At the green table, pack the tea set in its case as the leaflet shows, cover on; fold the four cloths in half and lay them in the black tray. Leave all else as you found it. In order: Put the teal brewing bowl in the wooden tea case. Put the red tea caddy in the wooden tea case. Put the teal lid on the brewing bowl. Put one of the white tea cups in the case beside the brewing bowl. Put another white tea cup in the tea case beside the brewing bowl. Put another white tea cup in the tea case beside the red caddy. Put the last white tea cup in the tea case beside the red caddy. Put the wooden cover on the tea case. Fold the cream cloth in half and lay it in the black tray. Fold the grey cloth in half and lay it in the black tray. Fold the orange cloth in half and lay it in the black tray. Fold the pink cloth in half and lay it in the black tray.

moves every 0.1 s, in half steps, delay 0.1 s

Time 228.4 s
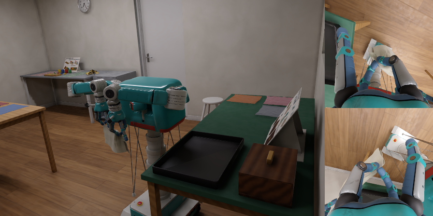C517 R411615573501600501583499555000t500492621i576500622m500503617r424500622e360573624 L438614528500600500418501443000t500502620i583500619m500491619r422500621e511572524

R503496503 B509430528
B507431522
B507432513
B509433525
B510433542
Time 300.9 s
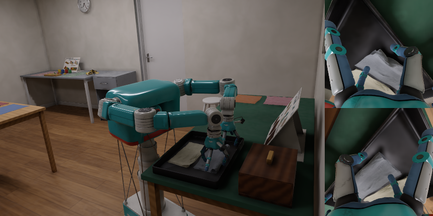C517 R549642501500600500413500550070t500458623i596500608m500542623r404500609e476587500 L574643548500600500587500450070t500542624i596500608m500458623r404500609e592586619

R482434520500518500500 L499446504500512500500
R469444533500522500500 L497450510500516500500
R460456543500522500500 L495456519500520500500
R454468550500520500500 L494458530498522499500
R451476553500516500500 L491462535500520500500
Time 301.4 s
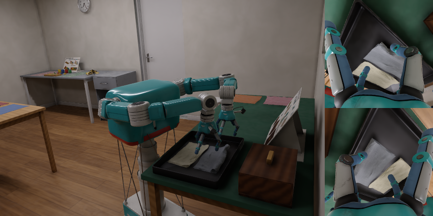C517 R542627509500600500423500564070t500458623i596500608m500542623r404500609e472578496 L574630550500600500579500439070t500542624i596500608m500458623r404500609e592579621

R454482548500512500500 L490470537500518500500
R464488536502510501500 L492480531500514500500
R477494525502506501500 L494488521500510500500
hold
L498496501
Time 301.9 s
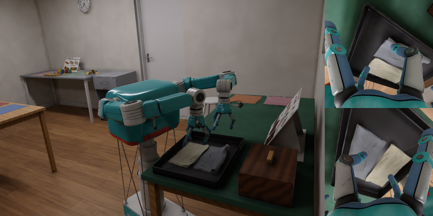C517 R533624519500600500429500571070t500458623i596500608m500542623r404500609e465576492 L572624558500600500570500429070t500542624i596500608m500458623r404500609e594575628

hold
hold
B500500501
B500500505
B500500511
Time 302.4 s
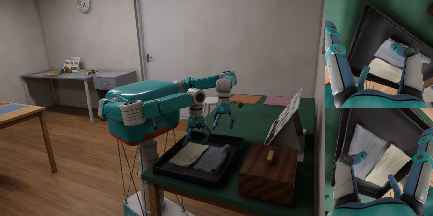C517 R533624519500600500429500571070t500458623i596500608m500542623r404500609e465576492 L572624558500600500570500429070t500542624i596500608m500458623r404500609e594575628

B499500518
B499501524
R499496504 L499496504 B500502530
L501498502 B500503534
B499504537
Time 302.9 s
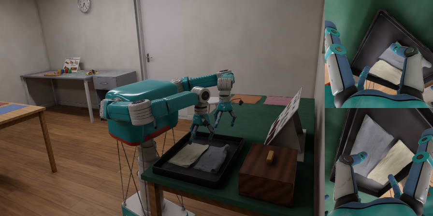C517 R540624525500600500424500565070t500458623i596500608m500542623r404500609e474576492 L576624567500600500576500435070t500542624i596500608m500458623r404500609e592575637

B498506542
B498507546
L499498502 B498509552
R502498501 B498511556
B498513559
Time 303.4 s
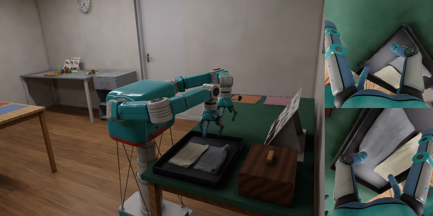C517 R554624538500600500413500550070t500458623i596500608m500542623r404500609e493576494 L581624586500600500586500450070t500542624i596500608m500458623r404500609e586575657

B498516562
B498518566
R499498502 L501498502 B498520569
B499523572
B500526576
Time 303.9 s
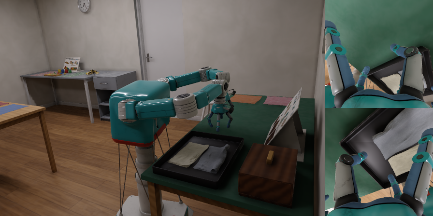C517 R568624561500600500404500527070t500458623i596500608m500542623r404500609e520576503 L583624615500600500596500473070t500542624i596500608m500458623r404500609e570575684

R501498502 L499498502 B500529576
B501532577
B503534585
L501498504500498500500 B505537579
B505540564
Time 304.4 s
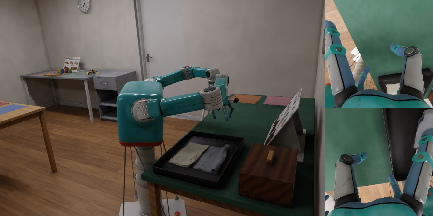C517 R579624598500600500400500492070t500458623i596500608m500542623r404500609e552576525 L575624653500600500600500507070t500542624i596500608m500458623r404500609e540575712

L500496494 B504543559
B504547560
L501500504 B503549561
B503552560
B503555558
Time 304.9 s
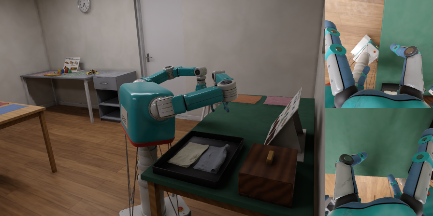C517 R580624632500600500408500462070t500458623i596500608m500542623r404500609e577576556 L559624683500600500592500538070t500542624i596500608m500458623r404500609e507575729

R499498502 B502558554
B501561554
B502564551
B502567547
B501569545
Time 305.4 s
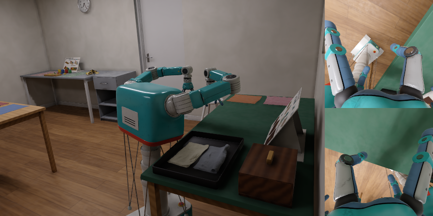C517 R572624663500600500422500437070t500458623i596500608m500542623r404500609e591576590 L538624706500600500578500563070t500542624i596500608m500458623r404500609e473575735

B500572541
B500575536
B500577533
B499579530
B499582524
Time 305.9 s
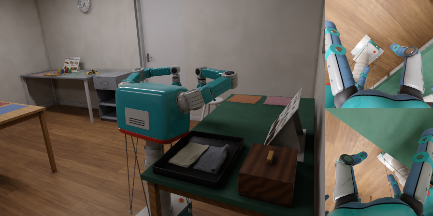C517 R559624688500600500440500420070t500458623i596500608m500542623r404500609e596576625 L515624721500600500559500580070t500542624i596500608m500458623r404500609e443575733

B498584519
B498586515
B498588509
B497589505
B496590500
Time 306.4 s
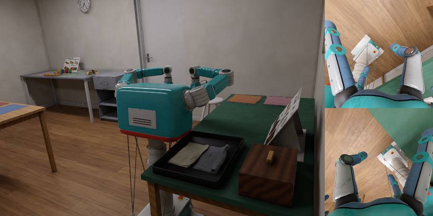C517 R551624701500600500452500413070t500458623i596500608m500542623r404500609e595576643 L503624728500600500548500588070t500542624i596500608m500458623r404500609e429575729

R499496496 B496592495
B494590511
hold
B499588528
B507590510
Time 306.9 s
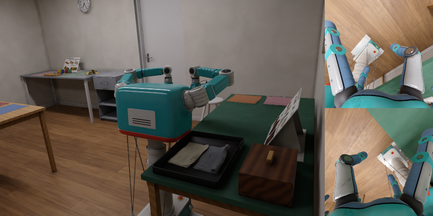C517 R549624700500600500452500412070t500458623i596500608m500542623r404500609e595576639 L501624726500600500548500588070t500542624i596500608m500458623r404500608e431575729

L503500503500502500500 B515591482
R507500498500502500500 L507498498 B518590477
R497494495 B523590477
B530589477
B537589477
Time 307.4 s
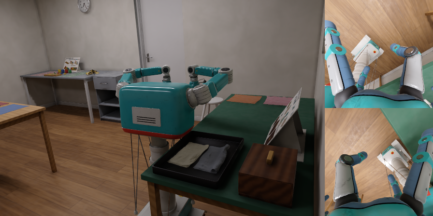C517 R552624711500600500454500411070t500458623i596500608m500542623r404500609e598576655 L502624737500600500546499589070t500542624i596500608m500458623r404500608e429575734

B542588477
R499496498 B548587477
B553586477
B559585477
B562584477
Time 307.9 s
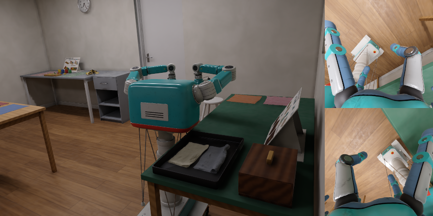C517 R565624736500600500454500411070t500458623i596500608m500542623r404500609e611576681 L515624762500600500546500589070t500542624i596500608m500458623r404500608e442575760

B566583477
B568582477
B571580477
B573579477
B574578477
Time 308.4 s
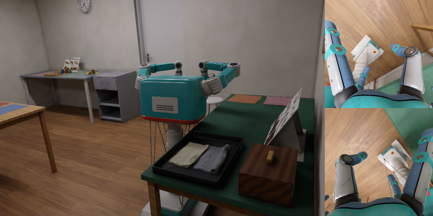C517 R580624765500600500454500411070t500458623i596500608m500542623r404500609e624576706 L530624791500600500546500589070t500542624i596500608m500458623r404500608e455575786

B574577477
L499496496 B576575477
B576574477
B575573477
L499496498 B574572477
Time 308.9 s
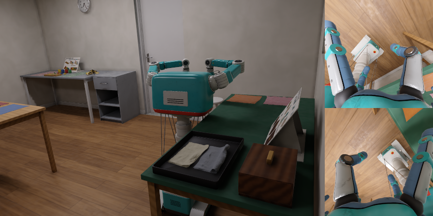C517 R598624801500600500454500411070t500458623i596500608m500542623r404500609e643576742 L549624826500600500545500589070t500542624i596500608m500458623r404500608e474575821

B572570477
B569569477
B566568477
B564567477
B561566477
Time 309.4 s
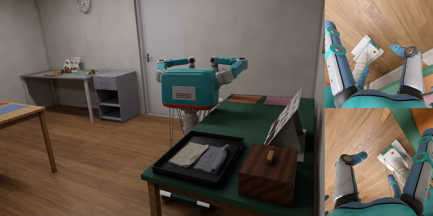C517 R615624834500600500455500411070t500458623i596500608m500542623r404500609e660576775 L565624859500600500545500589070t500542624i596500608m500458623r404500608e491575855

B556565477
R499496496 B552564477
B548564477
B543563477
B537562477
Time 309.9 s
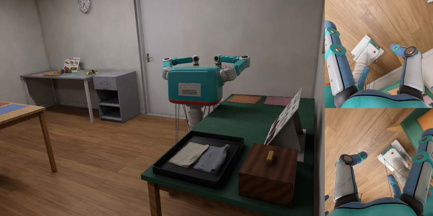C517 R628624859500600500455500411070t500458623i596500608m500542623r404500609e673576801 L578624884500600500545500589070t500542624i596500608m500458623r404500608e504575880

L499496496 B532562476
B527562476
B520561476
B514561476
hold
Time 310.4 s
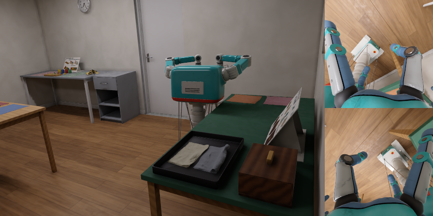C517 R634624871500600500455500411070t500458623i596500608m500542623r404500609e680576816 L584624896500600500545500589070t500542624i596500608m500458623r404500608e511575895

hold
hold
hold
L490500506
hold
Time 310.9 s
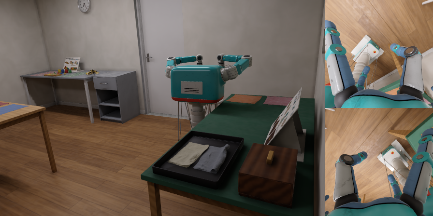C517 R634624870500600500454500411070t500458623i596500608m500542623r404500609e681576812 L585624896500600500546500589070t500542624i596500608m500458623r404500608e515575896

hold
L502494494
hold
hold
R498498501 L498498501 B500500499
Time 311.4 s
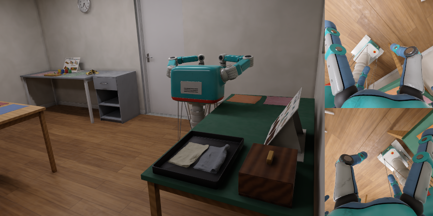C517 R638624867500600500450500414070t500458623i596500608m500542623r404500609e682576807 L590624895500600500550500587070t500542624i596500608m500458623r404500608e519575899

R502498501 B499502477
B499501477
B500500478
R499496498 B499499474
B498498468
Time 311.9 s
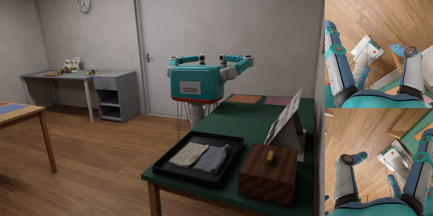C517 R642624864500600500445500416070t500458623i596500608m500542623r404500609e682576805 L596624894500600500555500584070t500542624i596500608m500458623r404500608e522575900

B498497462
L499498498 B498495455
L502498499 B498494449
B498492442
R501498498 B498490437
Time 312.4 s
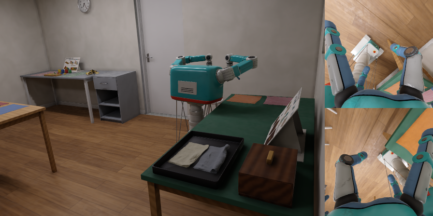C517 R654624849500600500432500427070t500458623i596500608m500542623r404500609e684576786 L613624887500600500568500574070t500542624i596500608m500458623r404500608e540575905

B497488433
L501498498500502500500 B497486427
L501498498 B498483421
R502498499500502500500 B498480417
B499478415
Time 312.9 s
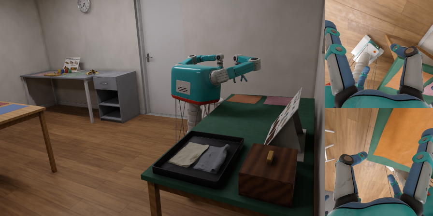C517 R667624824500600500415500447070t500458623i596500608m500542623r404500609e680576756 L637624871500600500585500553070t500542624i596500608m500458623r404500608e570575907

B500475413
B501472418
B500469425
B500466431
B499463428
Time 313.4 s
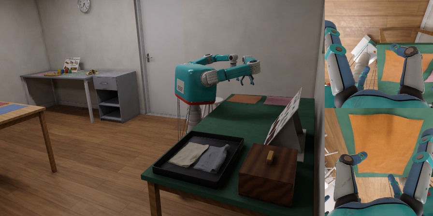C517 R676624791500600500403500476070t500458623i596500608m500542623r404500609e666576722 L662624845500600500597500524070t500542624i596500608m500458623r404500608e610575900

B499460431
L500498500 B499458434
B500455440
B499452453
B499449463
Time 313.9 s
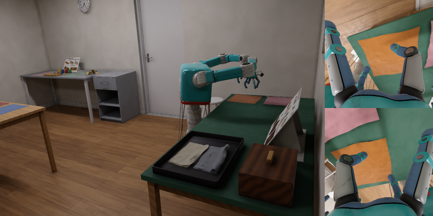C517 R676624759500600500400500506070t500458623i596500608m500542623r404500609e645576696 L678624814500600500600500494070t500542624i596500608m500458623r404500608e645575882

L496496507 B498447462
B498445467
B498443479
R499496504500498500500 B498441482
B497440490
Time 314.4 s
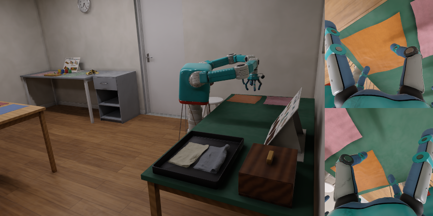C517 R673624743500600500402500521070t500458623i596500608m500542623r404500609e632576684 L684624798500600500598500479070t500542624i596500608m500458623r404500608e662575869

R498498499 B497438498
L498496506500498500500
hold
hold
R499496502 L498498501
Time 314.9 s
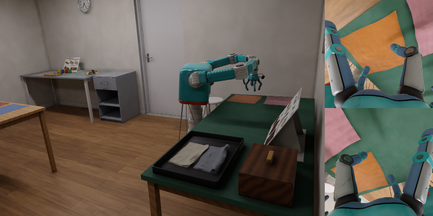C517 R672624742500600500402500522070t500458623i596500608m500542623r404500609e630576683 L684624796500600500598500478070t500542624i596500608m500458623r404500608e665575866

hold
L498498499
hold
hold
hold
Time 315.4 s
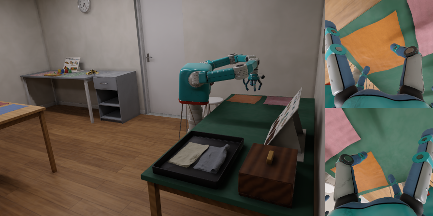C517 R673624742500600500402500522070t500458623i596500608m500542623r404500609e630576683 L684624796500600500598500478070t500542624i596500608m500458623r404500608e665575866

R484498521500504500500 L500500516500506500500 B500500500
R468500545500510500500 L501506537500514500500
R455506569500518500500 L504518555500524500500
R440516573500524500500 L506528549500532500500
R433524582500528500500 L502532550499534498500
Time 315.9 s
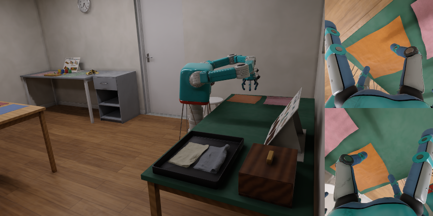C517 R666626752500600500405500531070t500458623i596500608m500542623r404500609e633575687 L686628804500600501594501465070t500542624i596500608m500458623r404500608e664577873

R445538585500530500500 L502544548500532500500
R464558561500530500500 L501556529500524500500
R479570534500528500500 L499560510500516500500
R490564516 L498550506
R495552505 L499536504
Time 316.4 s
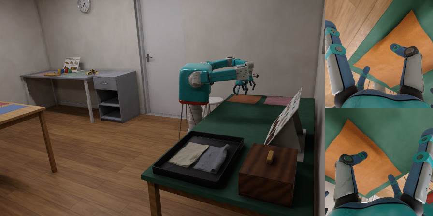C517 R654640769500600499416500555070t500458623i596500608m500542623r404500609e636581698 L686642812500600500583500444070t500542624i596500608m500458623r404500608e661584881

R498528499 L498518499
R498508499
hold
hold
R498502499501502498500t500503500m500497501 L498502499t500497500m500503500
